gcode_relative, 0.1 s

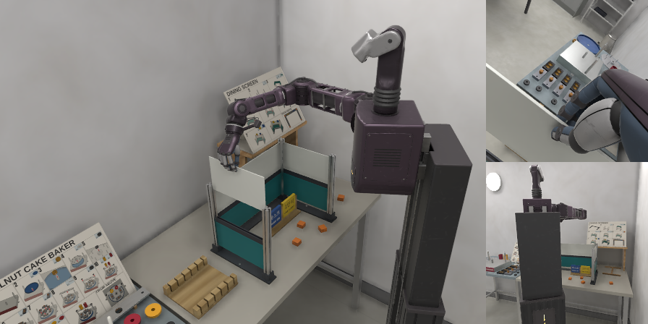R 504 -130 441, -15 9 -98, 41 91 3, 0, tips 13 33 104, 18 44 105, 4 43 105, -11 42 102, -22 42 91. Base. Camera 200 1049 1157, 20 -85 -50, -98 -19 -7

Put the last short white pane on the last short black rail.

G91 G1 X1.3 Y0.6 Z-3.2
